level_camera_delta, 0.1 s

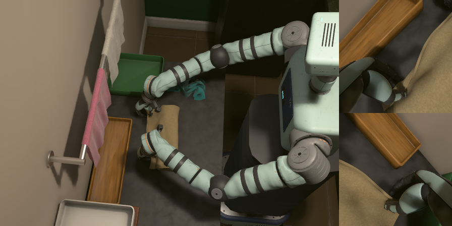R -71 1448 750, 34 94 -7, -94 34 3, 15, tips 13 27 105, 18 54 106, 4 55 105. L -48 1446 556, 45 89 3, 89 -45 -5, 15, tips 13 -26 104, 18 -54 105, 3 -54 105. Base. Camera 1471, 1 89 46, 100 -2 0

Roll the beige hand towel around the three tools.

R498499501500500500514t500491499i499505499m500504500 L497499500500500501513t500507500i500494500m500495501
